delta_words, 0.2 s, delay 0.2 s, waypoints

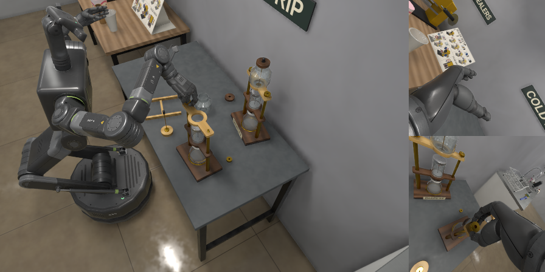R -69 807 800, 0 100 0, 90 0 -43, 22, tips 15 28 124, 24 65 125, 6 64 125, -10 42 57, -22 41 52. L -553 770 1427, 99 -12 -7, -8 -7 -99, 96, tips 15 12 123, 21 -106 124, 4 -106 125, -13 -107 122, -28 -104 102. Base. Camera 1138, 0 79 61, 100 0 0

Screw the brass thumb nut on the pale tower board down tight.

R right 1 cw 3 open 6t500497500i500503500m500503500r501499501l501499501 L near 1 B500500500
